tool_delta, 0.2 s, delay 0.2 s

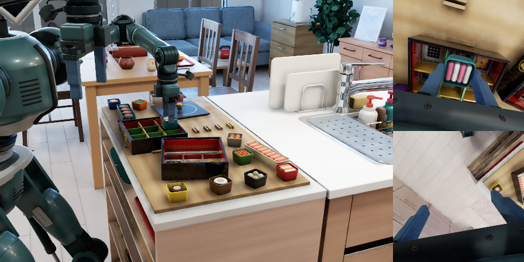R -210 230 836, 0 100 0, 18 0 98, 110. L -91 498 1395, 1 100 0, 34 0 -94, 48. Base. Camera 590, 0 37 93, 100 0 0

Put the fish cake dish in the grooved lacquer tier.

R500500500 L500500524500500500510 B500500500
